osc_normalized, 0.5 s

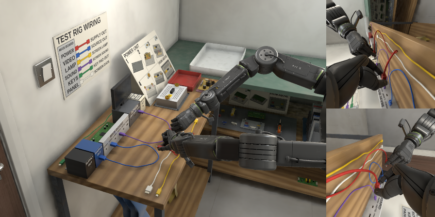R 681 23 78, 77 2 -64, 0 100 4, 3, tips 11 27 105, 13 48 106, 5 37 56, -8 35 50, -18 34 45. L 681 141 77, 76 -2 -65, -1 100 -4, 3, tips 12 -27 105, 13 -48 106, 5 -37 55, -8 -35 49, -18 -34 45. Base. Camera 336 1043 851, 30 -80 -53, -93 -36 1

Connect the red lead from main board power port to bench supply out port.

[-0.009, -0.015, 0.006, 0.004, -0.002, 0.000, 1.00, 0.000, 0.000, 0.000, 0.000, 0.000, 0.000, 0.000, 0.000, 0.000, 0.000, 0.000, 0.000, 0.000, 0.000, 0.000, -0.008, -0.015, 0.008, 0.004, -0.002, 0.000, 1.00, -0.006, 0.001, 0.000, 0.000, 0.000, 0.000, 0.000, 0.000, 0.000, 0.000, 0.000, 0.000, 0.000, 0.000, 0.000, 0.111, 0.105, 0.000]
